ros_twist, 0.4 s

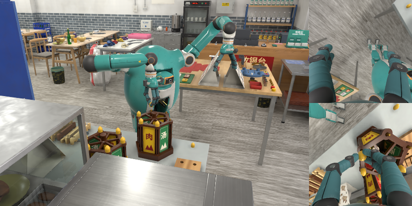R 385 -185 240, 5 -1 -100, 96 28 4, 9, tips 0 -12 145, 12 13 146, -12 16 146. L 340 328 370, 0 0 -100, 0 -100 0, 126, tips 0 75 145, 12 -74 147, -12 -74 147. Base. Camera 1507 -656 756, -84 37 -39, 40 92 0

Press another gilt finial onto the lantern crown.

right_twist: {linear: {x: 0.002, y: 0.000, z: -0.006}, angular: {x: 0.00, y: 0.00, z: 0.00}}
right_gripper: {position: 0.000}
right_thumb: {thumb_x: 0.000, thumb_y: 0.000, thumb_z: 0.000}
right_index: {index_x: 0.000, index_y: 0.000, index_z: 0.000}
right_middle: {middle_x: 0.000, middle_y: 0.000, middle_z: 0.000}
left_twist: {linear: {x: 0.000, y: 0.000, z: 0.000}, angular: {x: 0.00, y: 0.00, z: 0.00}}
left_gripper: {position: 0.126}
left_thumb: {thumb_x: 0.000, thumb_y: 0.000, thumb_z: 0.000}
left_index: {index_x: 0.000, index_y: 0.000, index_z: 0.000}
left_middle: {middle_x: 0.000, middle_y: 0.000, middle_z: 0.000}
cmd_vel: {linear: {x: 0.000, y: 0.000}, angular: {z: 0.000}}
